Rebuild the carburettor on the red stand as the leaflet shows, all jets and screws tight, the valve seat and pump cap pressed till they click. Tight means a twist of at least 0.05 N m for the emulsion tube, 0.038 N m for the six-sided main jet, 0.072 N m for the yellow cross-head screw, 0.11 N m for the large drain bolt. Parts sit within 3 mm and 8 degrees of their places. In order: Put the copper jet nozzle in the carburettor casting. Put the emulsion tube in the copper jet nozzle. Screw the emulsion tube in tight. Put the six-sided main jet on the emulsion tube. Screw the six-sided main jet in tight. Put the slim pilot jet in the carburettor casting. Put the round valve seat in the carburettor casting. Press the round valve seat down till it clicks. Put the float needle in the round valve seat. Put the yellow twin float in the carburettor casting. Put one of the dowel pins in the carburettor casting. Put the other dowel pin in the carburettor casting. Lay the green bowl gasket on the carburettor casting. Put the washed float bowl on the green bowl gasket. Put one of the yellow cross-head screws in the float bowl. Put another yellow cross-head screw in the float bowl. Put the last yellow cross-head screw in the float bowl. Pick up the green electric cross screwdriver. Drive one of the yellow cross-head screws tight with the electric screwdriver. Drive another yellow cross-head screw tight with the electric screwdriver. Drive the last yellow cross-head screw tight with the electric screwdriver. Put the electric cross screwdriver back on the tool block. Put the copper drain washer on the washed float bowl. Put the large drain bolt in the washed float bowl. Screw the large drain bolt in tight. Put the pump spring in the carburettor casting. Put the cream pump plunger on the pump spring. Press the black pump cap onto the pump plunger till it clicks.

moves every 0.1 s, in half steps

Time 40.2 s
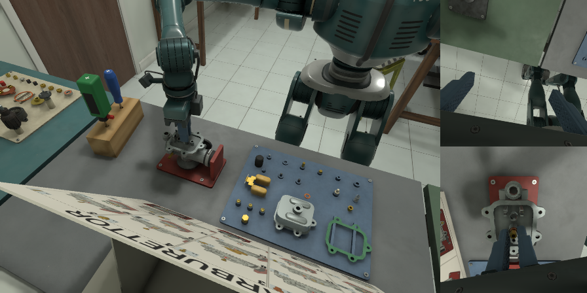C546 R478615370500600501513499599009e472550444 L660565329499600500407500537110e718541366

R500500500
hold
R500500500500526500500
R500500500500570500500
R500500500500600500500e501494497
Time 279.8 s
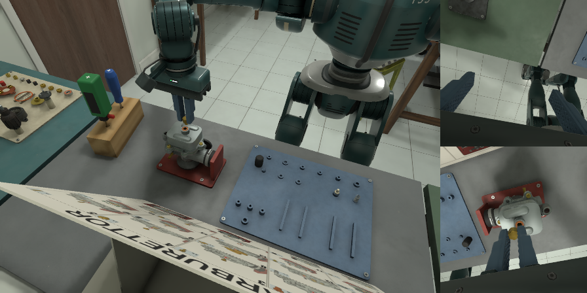C546 R479599369501600501408500540013e472551441 L660565330499600500407499537110e718542365

R487522518
R497522506
R498514501
R500504500500500500500
R500500500
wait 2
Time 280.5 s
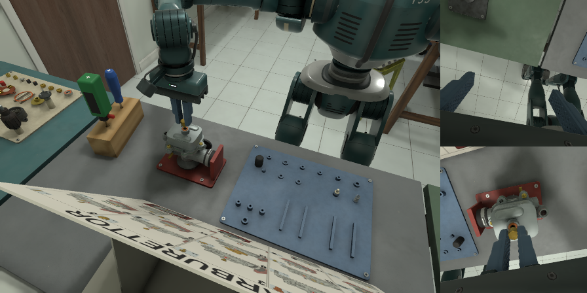C546 R478603370500600501407500538013e472553444 L660565329499600500407499537110e718542365

R500502500500498500500
hold
R502502499
R502502499
R500502500
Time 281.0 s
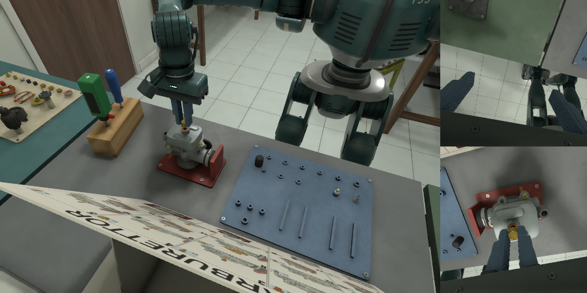C546 R478603370500600501407500537013e472553444 L660565329499600500407500537110e718542365

R500502500
R500502500
R500502500
R500502500
hold
R500502500
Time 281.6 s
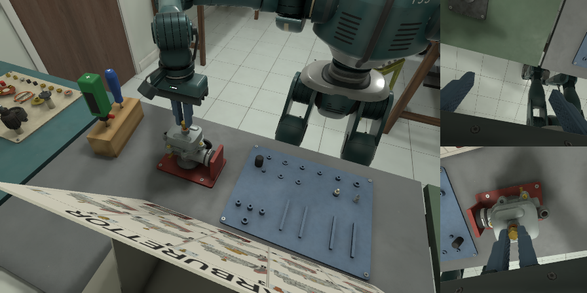C546 R478604370500600501407500537013e472553444 L660565329499600500407500537110e718542365

hold
hold
R500502500
hold
hold
R500502500
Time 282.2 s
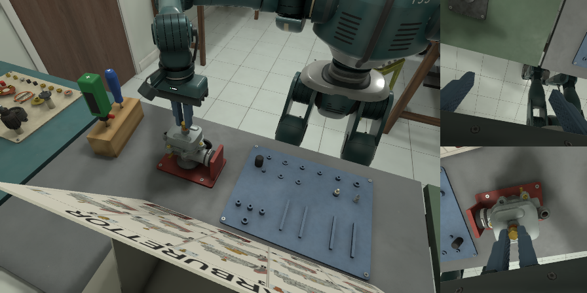C546 R478604370500600501407500537013e472553444 L660565329499600500407500537110e718542365

hold
hold
R500502500
hold
hold
